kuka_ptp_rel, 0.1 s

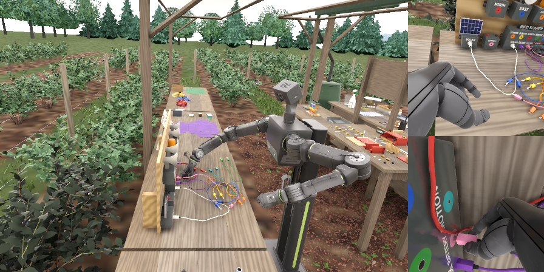R joints 61 32 -86 61 92 -30 150, 672 -129 845, 66 72 -21, -12 -18 -98, 2, tips 11 28 105, 14 48 107, 5 37 54, -8 36 48, -19 35 43. L joints 75 127 -99 126 141 -42 -10, 269 377 1021, -5 -75 -66, -98 -9 18, 12, tips 12 -22 104, 13 -56 105, 5 -37 62, -8 -34 55, -18 -32 50. Torso joints 761. Base. Camera 653 1443 1739, -7 -93 -35, -100 6 5

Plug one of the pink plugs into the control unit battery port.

R: PTP_REL {A1 0.15, A2 -0.15, A3 -0.11, A4 -0.16, A5 -0.09, A6 -0.30, A7 0.20}
R: GRIP(0.3)
R: SET_thumb({thumb_x 0.6, thumb_y 3.0, thumb_z -2.1})
R: SET_index({index_x 0.9, index_y -2.9, index_z -2.9})
R: SET_ring({ring_x 0.0, ring_y -0.1, ring_z -0.9})
L: GRIP(12.3)
